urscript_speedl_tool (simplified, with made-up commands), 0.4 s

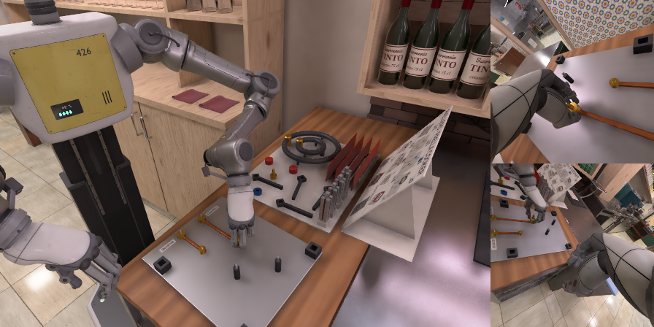R -291 455 312, 0 100 -1, 100 0 3, 38, tips 14 24 134, 25 78 135, 6 78 135, -11 78 131. L -48 635 551, 2 100 2, -9 -1 100, 17, tips 16 -34 134, 26 -66 135, 7 -67 136, -11 -43 65. Base. Camera 676, -3 58 82, 100 5 0

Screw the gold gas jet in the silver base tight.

right: speedl(in_tool([-0.001, 0.000, 0.000, 0.00, 0.00, 0.00]), a=5)
right: rq_move(161)
right: set_thumb([0.000, 0.000, 0.000])
right: set_index([0.000, 0.000, 0.000])
right: set_middle([0.000, 0.000, 0.000])
right: set_ring([0.000, 0.000, 0.000])
left: speedl(in_tool([-0.005, 0.001, 0.000, -0.02, 0.00, 1.69]), a=5)
left: rq_move(250)
left: set_thumb([0.000, 0.000, 0.000])
left: set_index([0.000, 0.000, 0.000])
left: set_middle([0.000, 0.000, 0.000])
left: set_ring([0.000, -0.003, -0.007])
set_base([0.000, 0.000, 0.000])
